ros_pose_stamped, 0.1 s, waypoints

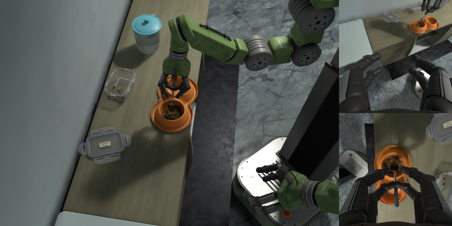R 505 -353 127, 20 10 -98, 73 -67 8, 22, tips 18 -19 146, 18 19 147, -18 6 143, -18 -7 142. L 560 101 227, 25 -68 -69, -94 -34 -1, 64, tips 18 40 147, 18 -40 147, -18 -40 146, -18 40 146. Camera 969 273 1128, -33 -46 -82, -81 59 0
right_pose: {position: {x: 0.5053, y: -0.3529, z: 0.1265}, orientation: {x: -0.908, y: -0.404, z: -0.112, w: 0.004}}
right_gripper: {position: 0.0218}
right_thumb: {thumb_x: 0.0184, thumb_y: -0.0190, thumb_z: 0.1465}
right_index: {index_x: 0.0184, index_y: 0.0188, index_z: 0.1467}
right_middle: {middle_x: -0.0184, middle_y: 0.0060, middle_z: 0.1426}
right_ring: {ring_x: -0.0184, ring_y: -0.0066, ring_z: 0.1423}
left_pose: {position: {x: 0.5601, y: 0.1013, z: 0.2267}, orientation: {x: 0.751, y: -0.529, z: 0.326, w: 0.224}}
left_gripper: {position: 0.0645}
left_thumb: {thumb_x: 0.0184, thumb_y: 0.0403, thumb_z: 0.1467}
left_index: {index_x: 0.0184, index_y: -0.0402, index_z: 0.1466}
left_middle: {middle_x: -0.0184, middle_y: -0.0403, middle_z: 0.1464}
left_ring: {ring_x: -0.0184, ring_y: 0.0403, ring_z: 0.1463}

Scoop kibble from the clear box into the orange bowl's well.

right_pose: {position: {x: 0.5141, y: -0.3442, z: 0.1284}, orientation: {x: -0.909, y: -0.413, z: -0.031, w: -0.031}}
right_gripper: {position: 0.0217}
right_thumb: {thumb_x: 0.0184, thumb_y: -0.0191, thumb_z: 0.1470}
right_index: {index_x: 0.0184, index_y: 0.0192, index_z: 0.1470}
right_middle: {middle_x: -0.0184, middle_y: -0.0124, middle_z: 0.1317}
right_ring: {ring_x: -0.0184, ring_y: 0.0118, ring_z: 0.1315}
left_pose: {position: {x: 0.5600, y: 0.1009, z: 0.2268}, orientation: {x: 0.750, y: -0.533, z: 0.322, w: 0.223}}
left_gripper: {position: 0.0649}
left_thumb: {thumb_x: 0.0184, thumb_y: 0.0398, thumb_z: 0.1467}
left_index: {index_x: 0.0184, index_y: -0.0405, index_z: 0.1466}
left_middle: {middle_x: -0.0184, middle_y: -0.0409, middle_z: 0.1464}
left_ring: {ring_x: -0.0184, ring_y: 0.0409, ring_z: 0.1463}
